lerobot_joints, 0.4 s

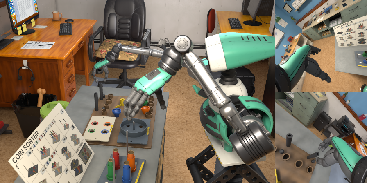R joints 91 72 -81 53 93 -57 -10, 559 -629 144, 0 1 -100, 98 -18 -1, 31, tips 15 24 124, 24 70 125, 6 70 125, -10 40 66, -21 39 59. L joints 140 64 -81 97 -92 110 -136, 424 331 481, 0 -1 -100, -96 -26 0, 96, tips 15 12 123, 21 -106 124, 4 -106 125, -13 -107 122, -28 -104 102. Torso joints 268. Base. Camera 548 1185 977, -10 -89 -45, -99 11 1
{"right_j1.pos": 91.5, "right_j2.pos": 72.4, "right_j3.pos": -81.2, "right_j4.pos": 53.4, "right_j5.pos": 92.8, "right_j6.pos": -57.0, "right_j7.pos": -10.4, "right_grip.pos": 33, "right_thumb_x.pos": 14.9, "right_thumb_y.pos": 23.6, "right_thumb_z.pos": 124.5, "right_index_x.pos": 24.2, "right_index_y.pos": 69.9, "right_index_z.pos": 125.4, "right_middle_x.pos": 6.0, "right_middle_y.pos": 70.0, "right_middle_z.pos": 125.3, "right_ring_x.pos": -9.6, "right_ring_y.pos": 40.0, "right_ring_z.pos": 65.6, "right_little_x.pos": -21.4, "right_little_y.pos": 39.1, "right_little_z.pos": 59.3, "left_j1.pos": 139.6, "left_j2.pos": 63.8, "left_j3.pos": -81.0, "left_j4.pos": 96.6, "left_j5.pos": -92.3, "left_j6.pos": 110.2, "left_j7.pos": -136.0, "left_grip.pos": 100, "left_thumb_x.pos": 15.1, "left_thumb_y.pos": 12.0, "left_thumb_z.pos": 123.1, "left_index_x.pos": 21.1, "left_index_y.pos": -105.7, "left_index_z.pos": 124.2, "left_middle_x.pos": 4.0, "left_middle_y.pos": -106.2, "left_middle_z.pos": 125.3, "left_ring_x.pos": -12.5, "left_ring_y.pos": -106.9, "left_ring_z.pos": 121.5, "left_little_x.pos": -28.1, "left_little_y.pos": -104.4, "left_little_z.pos": 102.2, "t1.pos": 267.9, "forward.pos": 0.0, "left.pos": 0.0, "turn_left.pos": 0.0}

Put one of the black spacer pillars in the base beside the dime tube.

{"right_j1.pos": 90.9, "right_j2.pos": 72.7, "right_j3.pos": -81.3, "right_j4.pos": 53.9, "right_j5.pos": 92.9, "right_j6.pos": -56.3, "right_j7.pos": -10.1, "right_grip.pos": 33, "right_thumb_x.pos": 15.1, "right_thumb_y.pos": 23.6, "right_thumb_z.pos": 124.5, "right_index_x.pos": 24.1, "right_index_y.pos": 69.9, "right_index_z.pos": 125.3, "right_middle_x.pos": 5.9, "right_middle_y.pos": 69.9, "right_middle_z.pos": 125.2, "right_ring_x.pos": -9.7, "right_ring_y.pos": 40.7, "right_ring_z.pos": 65.2, "right_little_x.pos": -20.8, "right_little_y.pos": 39.6, "right_little_z.pos": 58.9, "left_j1.pos": 139.6, "left_j2.pos": 63.8, "left_j3.pos": -81.0, "left_j4.pos": 96.6, "left_j5.pos": -92.4, "left_j6.pos": 110.2, "left_j7.pos": -136.0, "left_grip.pos": 100, "left_thumb_x.pos": 15.1, "left_thumb_y.pos": 12.0, "left_thumb_z.pos": 123.1, "left_index_x.pos": 21.1, "left_index_y.pos": -105.7, "left_index_z.pos": 124.2, "left_middle_x.pos": 4.0, "left_middle_y.pos": -106.2, "left_middle_z.pos": 125.3, "left_ring_x.pos": -12.5, "left_ring_y.pos": -106.9, "left_ring_z.pos": 121.5, "left_little_x.pos": -28.1, "left_little_y.pos": -104.4, "left_little_z.pos": 102.2, "t1.pos": 267.9, "forward.pos": 0.1, "left.pos": -0.1, "turn_left.pos": 0.0}
